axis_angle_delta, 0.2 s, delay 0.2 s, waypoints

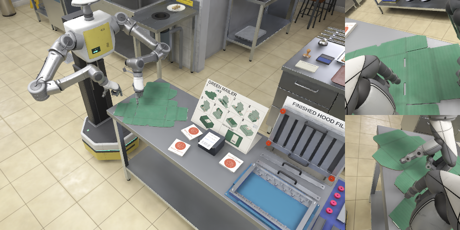R 436 -169 93, -26 -5 -97, 54 82 -18, 73, tips 9 -10 133, 17 112 134, 6 47 81, -11 43 71. L 532 -45 61, -26 -1 -97, -84 49 22, 73, tips 9 10 133, 17 -111 135, 6 -47 80, -11 -44 71. Base. Camera 1723 -946 1245, -50 54 -68, 73 68 -1

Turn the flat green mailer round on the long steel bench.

right position: -0.6 2.7 0.2; rotation: -0.33 -0.11 0.94 9.3; gripper: 7.4; thumb: 0.0 0.0 0.0; middle: 0.0 0.0 0.0; ring: 0.0 0.0 0.0
left position: 0.0 0.0 0.0; rotation: 0.12 0.20 0.97 0.6; gripper: 7.3; thumb: 0.0 0.0 0.0; index: 0.0 -0.2 0.0; middle: 0.0 0.0 0.0; ring: 0.0 0.0 0.1
base: 0.0 0.0 0.0
